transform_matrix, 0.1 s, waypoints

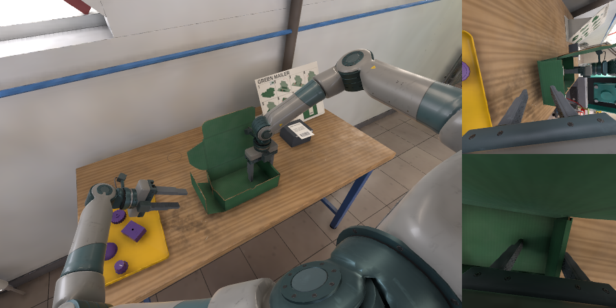R 596 -62 16, 0 -2 -100, -1 -100 2, 84. L 600 298 84, -1 -81 -59, -1 -59 81, 60. Base. Camera 91 336 762, 64 -33 -70, -48 -88 -3
right matrix: 1.000 -0.011 0.002 0.596 -0.011 -1.000 -0.019 -0.062 0.002 0.019 -1.000 0.016; gripper: 0.084
left matrix: 1.000 -0.005 -0.014 0.600 -0.015 -0.588 -0.809 0.298 -0.004 0.809 -0.588 0.084; gripper: 0.060
base: 0.000 0.000 0.000

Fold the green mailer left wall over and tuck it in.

right matrix: 1.000 -0.012 -0.002 0.595 -0.012 -0.999 -0.041 -0.064 -0.001 0.041 -0.999 0.004; gripper: 0.085
left matrix: 1.000 -0.004 -0.012 0.602 -0.012 -0.589 -0.808 0.303 -0.004 0.808 -0.589 0.072
base: 0.000 0.000 -0.001
